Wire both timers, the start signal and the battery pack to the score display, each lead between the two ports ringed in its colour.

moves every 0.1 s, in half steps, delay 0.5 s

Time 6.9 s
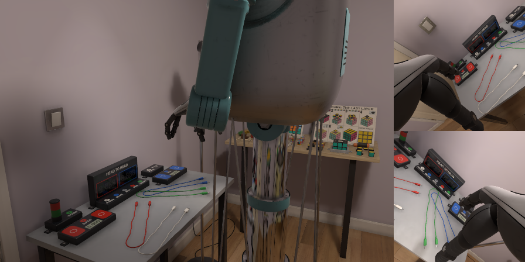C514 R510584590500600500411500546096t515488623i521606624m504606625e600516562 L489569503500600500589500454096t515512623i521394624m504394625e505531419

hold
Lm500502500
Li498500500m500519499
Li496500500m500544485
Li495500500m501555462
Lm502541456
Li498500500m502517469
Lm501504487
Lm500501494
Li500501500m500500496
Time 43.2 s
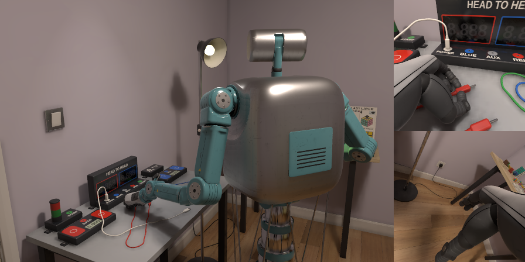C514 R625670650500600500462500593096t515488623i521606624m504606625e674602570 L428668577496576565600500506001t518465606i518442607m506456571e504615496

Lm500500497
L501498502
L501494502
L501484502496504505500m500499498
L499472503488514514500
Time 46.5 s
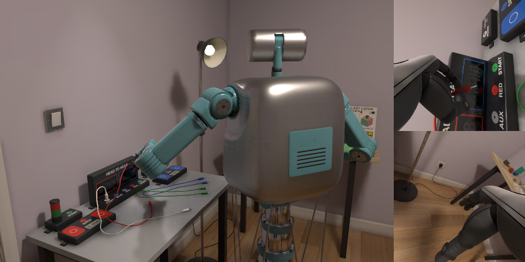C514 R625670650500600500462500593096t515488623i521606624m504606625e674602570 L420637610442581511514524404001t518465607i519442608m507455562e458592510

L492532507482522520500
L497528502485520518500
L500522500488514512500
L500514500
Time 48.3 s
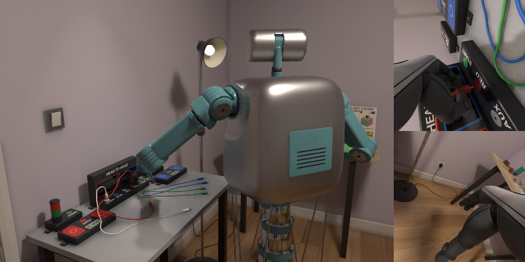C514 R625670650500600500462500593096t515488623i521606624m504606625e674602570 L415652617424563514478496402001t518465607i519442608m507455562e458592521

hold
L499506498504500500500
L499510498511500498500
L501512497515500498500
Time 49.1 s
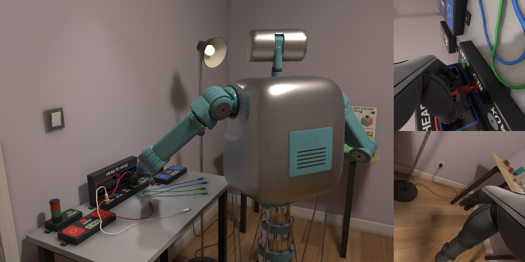C514 R625670650500600500462500593096t515488623i521606624m504606625e674602570 L415654617424563517478500402001t517464606i519442608m507455562e460594521

L501518497508500498500
L502520499
L502522499
L500524500
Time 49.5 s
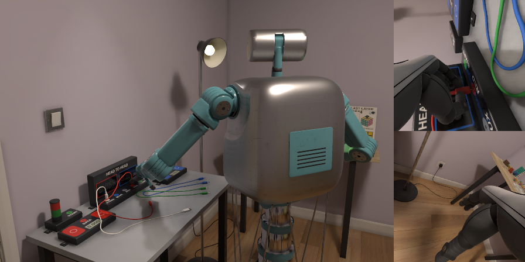C514 R625670650500600500462500593096t515488623i521606624m504606625e674602570 L415655617426562526478515403001t515464606i519442609m507455562e465600518

L500518500
L502514499
L502518499
L502520499
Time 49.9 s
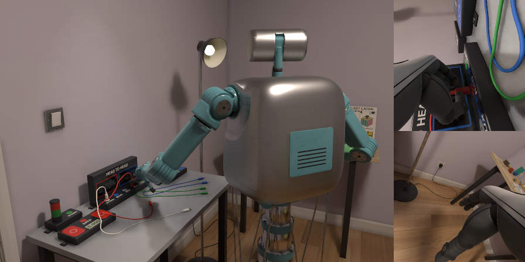C514 R625670649500600500462500593096t515488623i521606624m504606625e674602570 L416656617427562528478518404001t515464606i518442609m507455562e468602518

L502522499
hold
hold
hold
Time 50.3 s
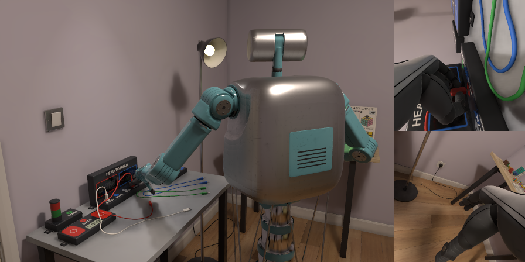C514 R625670649500600500462500593096t515488623i521606624m504606625e674602570 L415657617426561528478519404001t515464606i518442609m507455562e469603519

hold
L502510503488500503500t505483490i504518487
L502508503475500506500t502495498i501506497
L502506503471500506500t500501500i500499500
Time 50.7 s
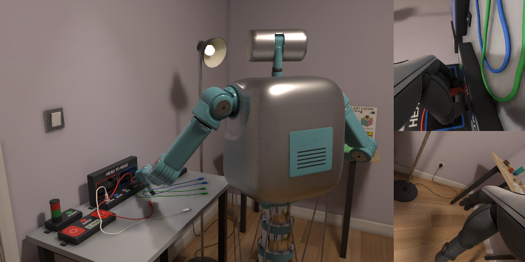C514 R625670650500600500462500593096t515488623i521606624m504606625e674602570 L415658617426562528478518404001t515464606i518442609m507455562e470603520

L501506502471500506500t500501500
L500502500480500502500t500502500i500497500
L500496500t500503500i499497500
L500496500t500504500i499496500
L498494501i500498500
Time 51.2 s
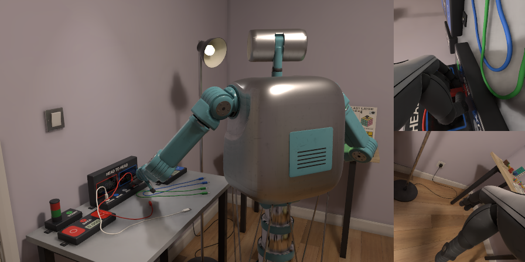C514 R625670650500600500462500593096t515488623i521606624m504606625e674602570 L415659617424562520478504403001t515465606i518442608m507455562e464598522

L500484500t501501500i500498500m500501503
L501472502t502499500m500502507
L501468502i500500499m500501509
L499468503e483478494
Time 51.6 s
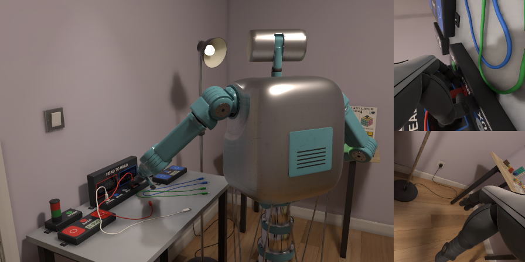C514 R625670650500600500462500593096t515488623i521606624m504606625e674602570 L415659617424563514478496403007t515468606i518438609m507455562e461595523

L497478502t501500500m500499505e486482499
L494488501
L497496502
hold
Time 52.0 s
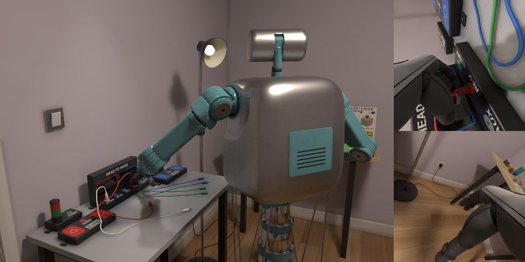C514 R625670650500600500462500593096t515488623i521606624m504606625e674602570 L415653617424563514478496403007t516469606i518437608m507457569e458592522

hold
Lm500500501
Lt500498500i500503500
L500504500t500495500i500505500
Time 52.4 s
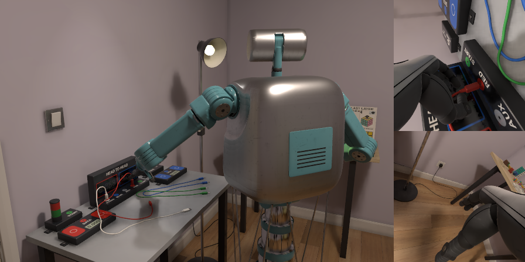C514 R625670650500600500462500593096t515488623i521606624m504606625e674602570 L415650618424563514478496403007t517469606i518437608m507456573e456590522

L502508499
Li500505500
Li501505500
Lt501504500i501505500
Lt500502500i500501500
Lt502491495i502509494m500500498
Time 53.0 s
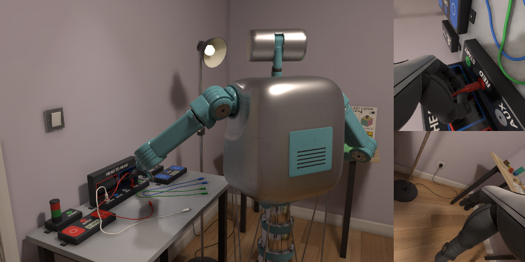C514 R625670650500600500462500593096t515488623i521606624m504606625e674602570 L415651618424563514478496403003t517466606i518441608m507456574e457590522

Lt503480489i504516488m500500497
Lt504475483i505522481m500500497
Lt503476484i505523481m500500497
Lt502480488i505522483m500500497
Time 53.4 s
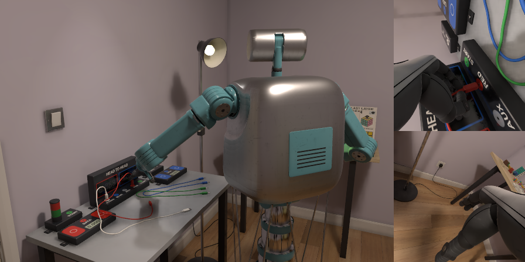C514 R625670650500600500462500593096t515488623i521606624m504606625e674602570 L415651617424563514478496403001t517467606i519445608m507456574e457590522

Lt502479487i506524480m500500497
Lt502478486m500500497
Li506525479m500500497
Lm500500497
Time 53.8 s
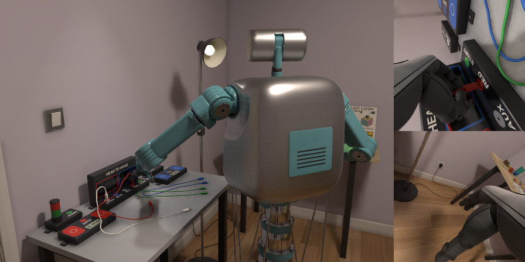C514 R625670650500600500462500593096t515488623i521606624m504606625e674602570 L415651617424563514478496403000t519462604i519445609m507456571e457590522

hold
L501504502t502477485i507525478m500500497
L500510500
L500514500
